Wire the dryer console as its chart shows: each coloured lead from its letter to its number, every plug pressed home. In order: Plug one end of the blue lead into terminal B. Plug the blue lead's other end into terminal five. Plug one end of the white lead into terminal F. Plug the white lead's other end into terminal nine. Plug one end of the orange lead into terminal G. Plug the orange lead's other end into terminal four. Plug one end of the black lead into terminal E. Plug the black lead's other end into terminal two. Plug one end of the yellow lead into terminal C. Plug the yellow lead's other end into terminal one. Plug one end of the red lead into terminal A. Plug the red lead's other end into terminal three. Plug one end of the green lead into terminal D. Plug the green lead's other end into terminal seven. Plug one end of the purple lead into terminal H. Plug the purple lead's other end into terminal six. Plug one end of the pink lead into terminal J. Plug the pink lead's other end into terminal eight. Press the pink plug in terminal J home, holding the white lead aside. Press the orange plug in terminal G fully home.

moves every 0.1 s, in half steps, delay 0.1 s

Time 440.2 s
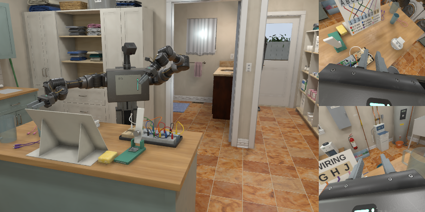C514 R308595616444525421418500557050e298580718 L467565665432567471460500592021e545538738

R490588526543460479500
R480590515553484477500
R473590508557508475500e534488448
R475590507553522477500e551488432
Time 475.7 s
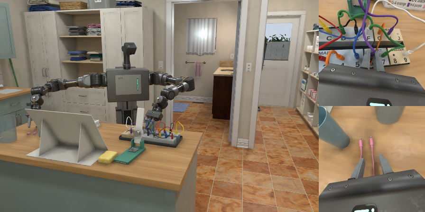C514 R273648683507574433401501490042e275590790 L479640654456566440419500559010e556579735

R502520495501500502496e501508497 L502512499
R501512497 L502506499
R501504497500500500496 L500504500
hold
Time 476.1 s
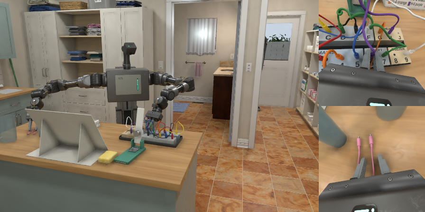C514 R273653681507574433401500490034e275592788 L479641653456567440419500559010e555579735

R500504500500500500496 L500504500
hold
L500504500502500499511
hold
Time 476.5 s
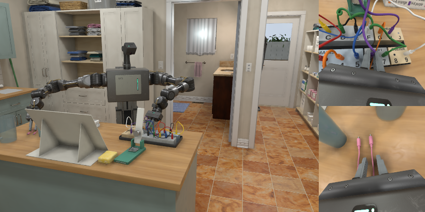C514 R273653681506574433400500490026e275592789 L479641653456567441419500559010e555579735

hold
hold
R502504499502500499497 L500502500
L500498500
L501492502
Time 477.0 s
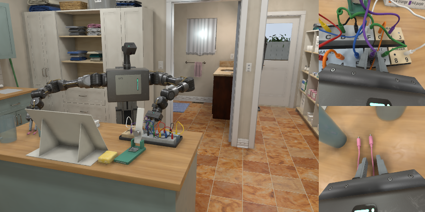C514 R273653681507574433400500490027e275592788 L479641653456568441419499559021e555579735

L501478502
L503466503
L503464503
L503474501
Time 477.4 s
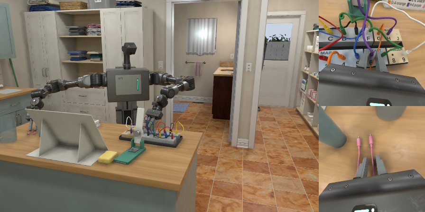C514 R273653681506574433400500490024e275592788 L479637654456568441419499559021e556576735

L500486500
hold
hold
hold
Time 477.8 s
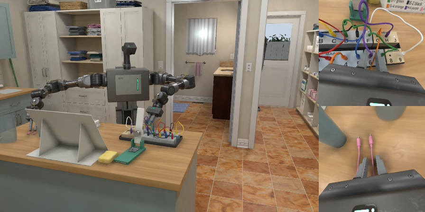C514 R273653681506574433400500490024e275592788 L480633654456568441419499559021e556574736

hold
hold
L501502497
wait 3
L500498500e501490502
L501494502
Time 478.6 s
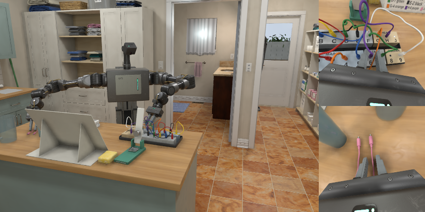C514 R273653681506574433400500490024e275592788 L480633654456568441419499559021e556574736

L501490502
L503490503
L503488501
L503488501
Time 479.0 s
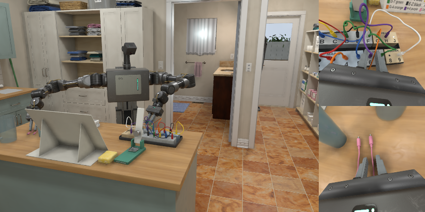C514 R273653681506574433400500490024e275592788 L480632655456568441419499559021e556572736

L503488501
L503490501
L501490502
L501490502
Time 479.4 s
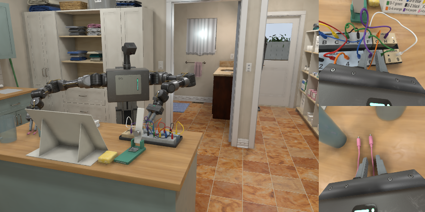C514 R273653681506574433400500490024e275592788 L481629655456568441419499559021e557571737

L503488503
L503488503
L503488501
L501490502
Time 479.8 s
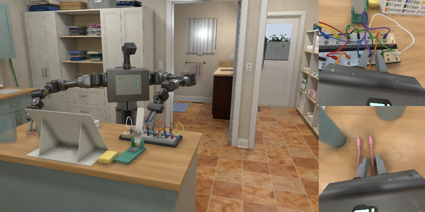C514 R273653681506574433400500490024e275592788 L481627656456568441419499559021e558569738

L501490502
L503490501
L503490501
L503490501
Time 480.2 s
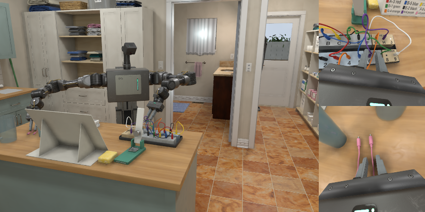C514 R273653681506574433400500490024e275592788 L481624656456568441419499559021e558568738

L501488502
L501488502
L503490501
L503490503
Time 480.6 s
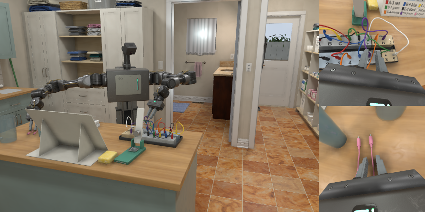C514 R273653681506574433400500490024e275592788 L482622657456568441419499559021e558567739

L502490504
L501490502
L503488501
L503488501
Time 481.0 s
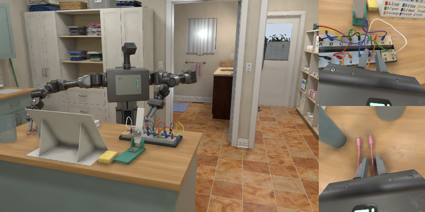C514 R273653681506574433400500490024e275592788 L482620658456568441419499559021e559565739

L501488502
L501490502
L503490501
L503490501
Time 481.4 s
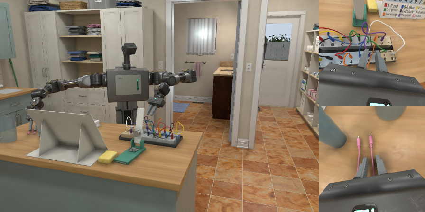C514 R273653681506574433400500490024e275592788 L483617658456568441419499559021e559564740

hold
hold
R502504499500500500496
hold
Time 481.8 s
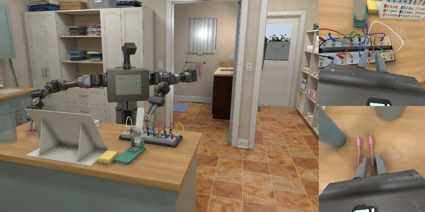C514 R273653681506574433400500490024e275592788 L483616659456568441419499559021e560563740

R500504500500500500496
R497504499500500500496
hold
R499504498500500500496
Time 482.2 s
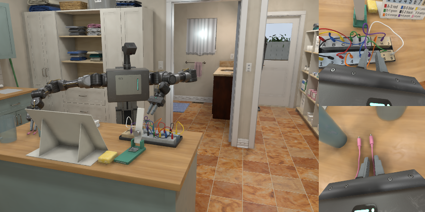C514 R274653681507574433400500490016e275592789 L483616658456568441419499559021e560563740

hold
R499504498502500499497
hold
R500504500500500500497
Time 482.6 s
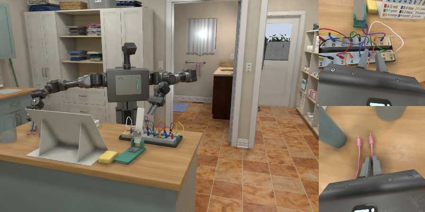C514 R274653681507574433400500490008e275592789 L483616659456568441419499559021e560563740

hold
hold
hold
R502504499502500499497
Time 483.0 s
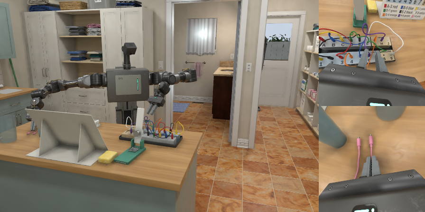C514 R273653681506574433400500490003e275592789 L483616658456568441419499559021e560563740

hold
hold
R500498500500498500500 L500496500
R500488500501496502500 L500490500
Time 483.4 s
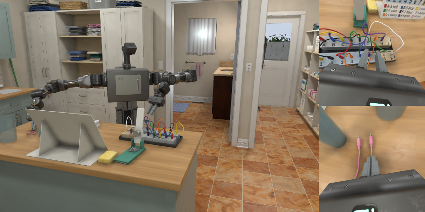C514 R274653681506574433400500490002e275592789 L483616658456568441419499559021e560563740

R500466500499488507505 L498472501500502500500e497476503
R502444499494478516500 L495448502500506500500e493462503
R504430498489458531500 L482420508500514500500e488452503
R504426498486440543505 L465404515498522501500e484448503
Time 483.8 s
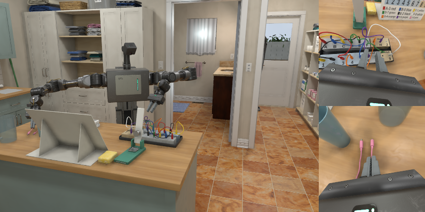C514 R274646681508574433402494482003e275591789 L483610658455568442420499561021e559559741

R504426498481428552500 L448396521498534501500e476444500
R505428496478424555500 L436396524500542500500e467444495
R508432492475422559500 L433396527500546500500e459444492
R513436485474422561500 L434398529498544501500e454444490
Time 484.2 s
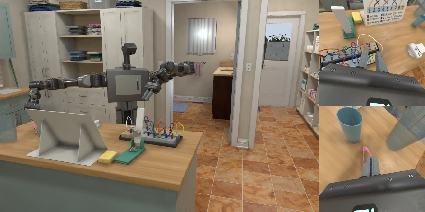C514 R274631681516569429430458443003e274587791 L473589662443568453436500577021e554548741

R520442480470422561500 L441410526498540501500
R525446476467424560500 L454430520500532500500
R527448471465426561500 L471456513500522500500
R527448471463428560500e499486472 L485476506500512500500
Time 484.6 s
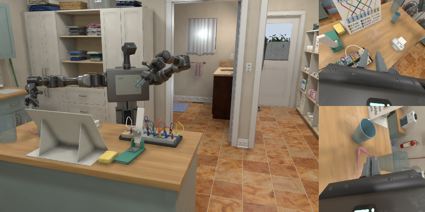C514 R278618677528563428493426433003e274582788 L460571668432567471460500592021e545537739

R528448470459428561500e498488470
R527448473457430560500e498488470
R529448472454432559500
R527448473453432558500 L500500500
